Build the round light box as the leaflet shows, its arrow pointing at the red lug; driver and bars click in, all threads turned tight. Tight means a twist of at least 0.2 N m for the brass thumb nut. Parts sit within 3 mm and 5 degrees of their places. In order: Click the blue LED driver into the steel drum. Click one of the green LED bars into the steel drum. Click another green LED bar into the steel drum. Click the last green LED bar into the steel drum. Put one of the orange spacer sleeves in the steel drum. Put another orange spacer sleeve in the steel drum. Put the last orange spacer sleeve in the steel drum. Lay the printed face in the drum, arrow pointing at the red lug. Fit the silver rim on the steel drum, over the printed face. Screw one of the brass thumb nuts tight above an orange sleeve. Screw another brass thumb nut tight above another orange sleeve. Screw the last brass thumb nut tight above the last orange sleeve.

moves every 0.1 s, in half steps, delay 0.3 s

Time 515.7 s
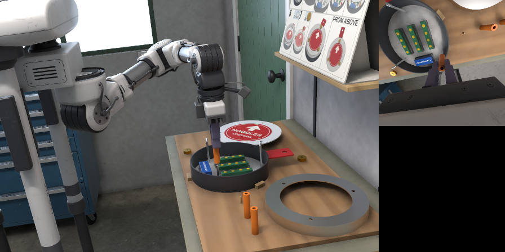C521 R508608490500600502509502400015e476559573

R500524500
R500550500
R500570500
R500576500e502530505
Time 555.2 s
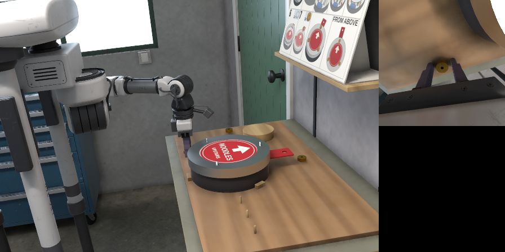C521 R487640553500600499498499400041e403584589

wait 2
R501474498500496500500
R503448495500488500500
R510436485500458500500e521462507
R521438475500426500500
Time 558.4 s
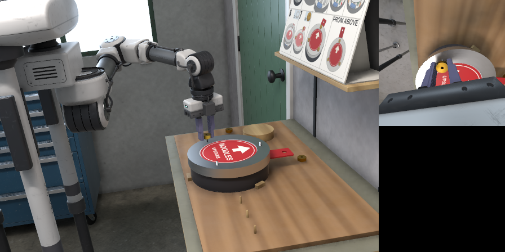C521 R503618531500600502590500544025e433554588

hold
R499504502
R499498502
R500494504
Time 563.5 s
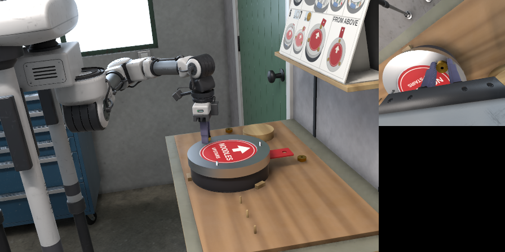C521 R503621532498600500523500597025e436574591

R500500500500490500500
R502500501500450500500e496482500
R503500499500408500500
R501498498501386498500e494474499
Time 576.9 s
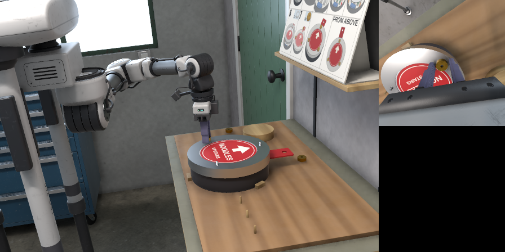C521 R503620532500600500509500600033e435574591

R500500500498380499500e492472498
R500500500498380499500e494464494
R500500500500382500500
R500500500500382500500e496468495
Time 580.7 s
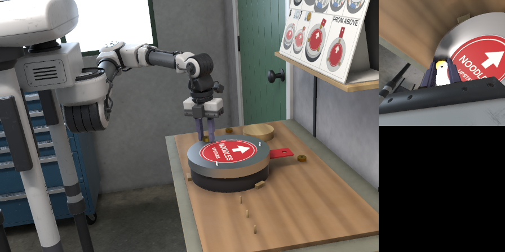C521 R503620532501600500583499444026e432559589

R500500500502618501500
R500500500502618501500e508524502
R500500500502620501500
R500500500502620501500
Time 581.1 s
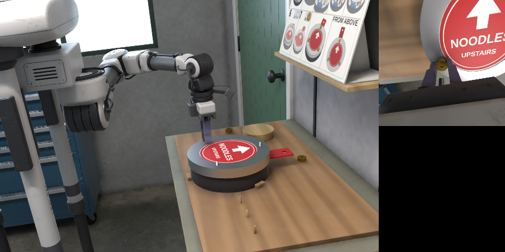C521 R503620532500600500511499401025e433566590

R500500500502618501500e509522500
R500500500500618500500
R500500500500618500500e504522500
R500500500500618500500e497498501
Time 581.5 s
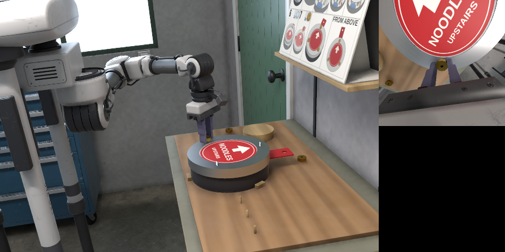C521 R503620532500600500430500428026e435572591

R500500500500620500500e496482500
R500498500500620500500
R500498500502618501500e504514502
R500498500503618499500e500494500
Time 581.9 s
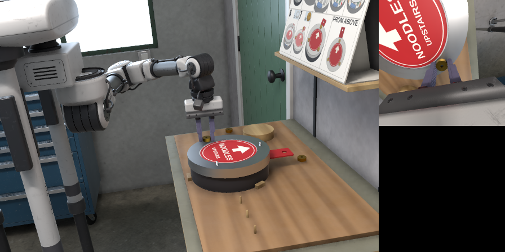C521 R503620532500600500400500507025e436575591

R500498500502620501500e495476502
R500498500502620501500
R500498500502618501500e504514500
R500498500500592500510
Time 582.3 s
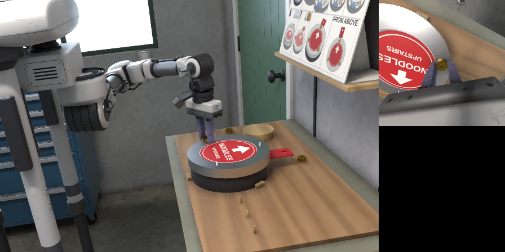C521 R503620532500600500441500581026e436575591

R500498500500546500508
hold
hold
R500502500500474500500
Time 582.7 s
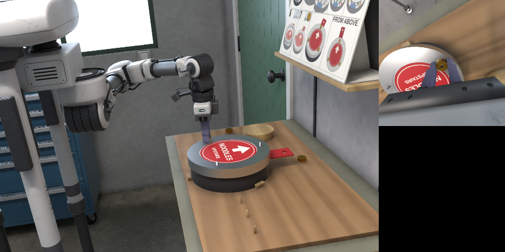C521 R503620532500600500517500598025e436576591

R500500500500428500500e495482502
R500500500500394500500
R500500500500382500500e496472500
R500500500498382499500
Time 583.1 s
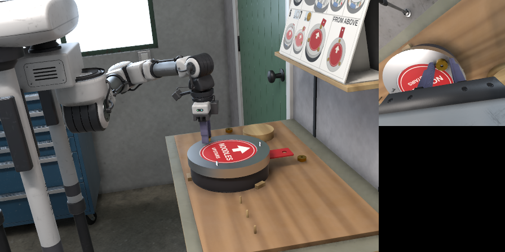C521 R503620532500600500516500599036e436577591

R500500500498382499500e492470498
R498500499498382499500
R500500500500380500500e495468497
R500500500500380500500
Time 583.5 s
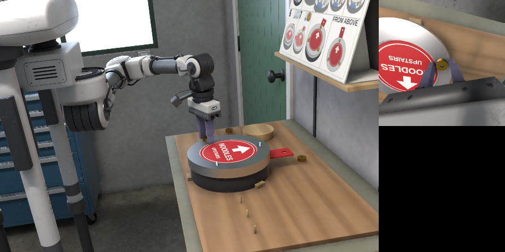C521 R503620532500600500439500579034e435571591

R500500500500382500500e496466495
R500500500498382499500
R500500500498382499500e492464493
R500500500498382499500
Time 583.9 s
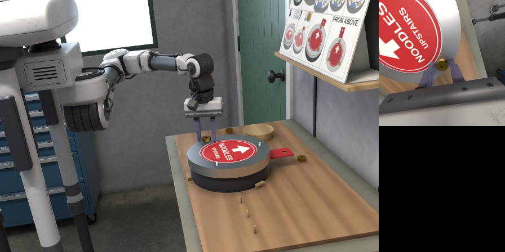C521 R503620532500600500400500504034e434565590

R500498500500382500500e496462491
R500500500500382500500
R500500500498382499500e495460488
R500500500498380499500e493478496
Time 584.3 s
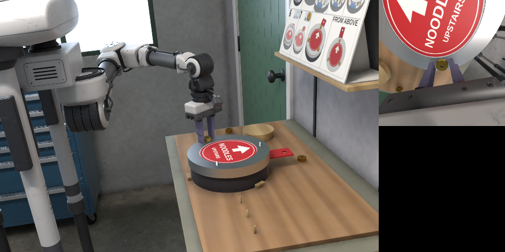C521 R503620532500600500432500426034e432558589

R499498502498380499500e499496497
R500500500498382499500
R500500500498382499500e500504500
R500500500500382500500
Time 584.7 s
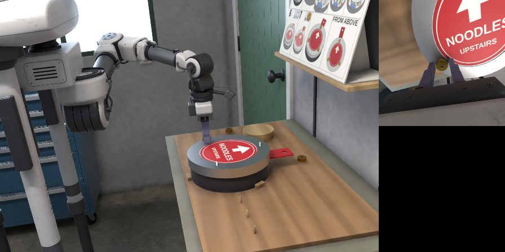C521 R503620532500600500513500401034e432551587

R500500500498382499500e501498498
R500500500498382499500e502506501
R500500500498382499500
R500500500500406500500
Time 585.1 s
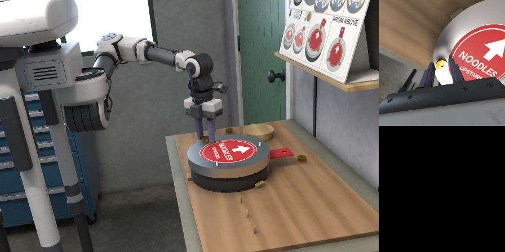C521 R503620532501600500584500446034e431551587

R500500500500452500500
hold
hold
hold
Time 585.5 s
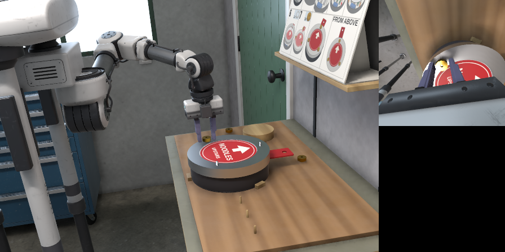C521 R503620532500600500597499524033e432549586

hold
hold
R500502500
hold
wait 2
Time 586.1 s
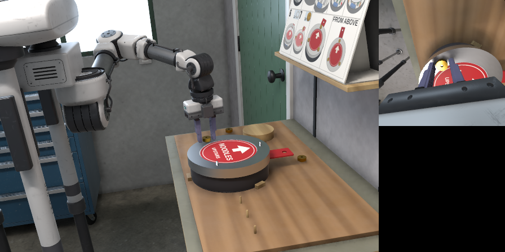C521 R503620532501600500596499529033e431549586

R500500500500500500480
hold
hold
hold
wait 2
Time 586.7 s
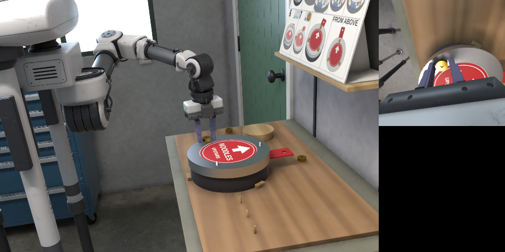C521 R503620532501600500596499529031e432549586

R500500500500526500500
R500500500500572500500e501522507
R500500500502606501500
R500500500502618501500
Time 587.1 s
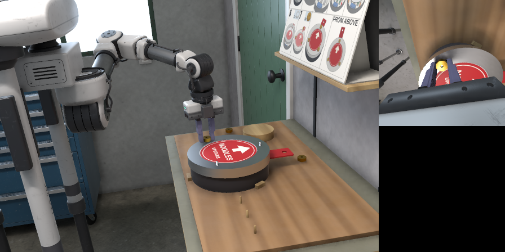C521 R503620532501600500596499527025e432549586

R500500500502620501500e503538511
R500500500502620501500
R500500500502620501500e506532506
R500500500502620501500
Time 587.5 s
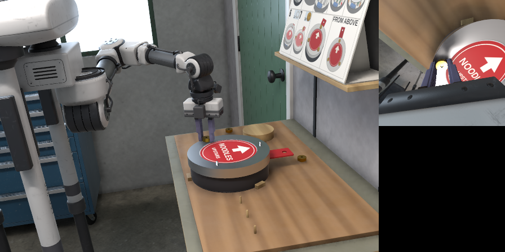C521 R503621532501600500588499453025e432556588

R500500500502618501500e507528504
R500500500502618501500
R500500500502620501500
R500500500502620501500e508524502
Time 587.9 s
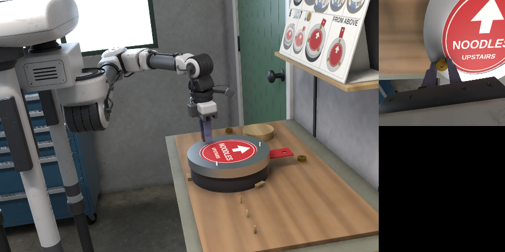C521 R503621532501600500520499402025e433563590

R500500500502620501500
R500500500503620499500
R500500500503618499500e506524501
R500500500500618500500
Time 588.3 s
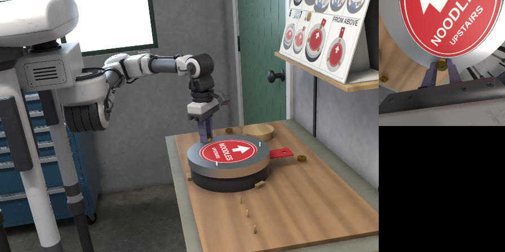C521 R503621532500600499438499422025e434570591

R500500500500620500500e504522500
R500498500500620500500e497494501
R500498500502620501500e497480501
R500498500503620499500e500496500
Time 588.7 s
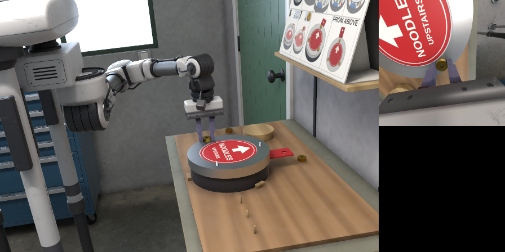C521 R503621532500600500400500498025e436575591

R500498500502620501500
R500498500502620501500e502506501
R500498500500620500500e496478498
R500498500500622500500e496486500
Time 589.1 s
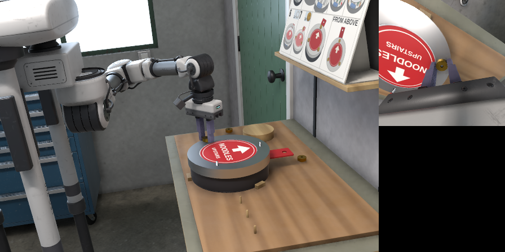C521 R503621532500600500434500575025e435575591

R500500500502596501500
R500500500502550501500
hold
hold
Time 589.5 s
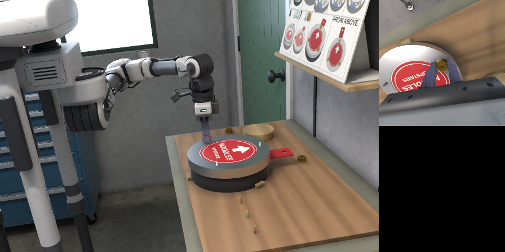C521 R503620532500600500514500599026e435574591

hold
R500500500500524500500
R500500500500542500500
R500500500500534500500
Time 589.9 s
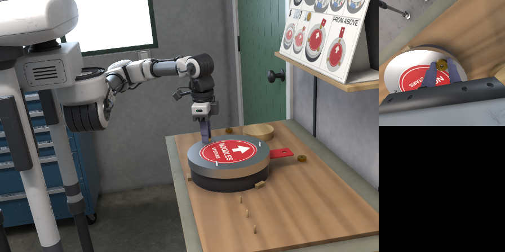C521 R503620532500600501525499597026e436575591

hold
hold
R500500500500502500510
R500500500500502500508
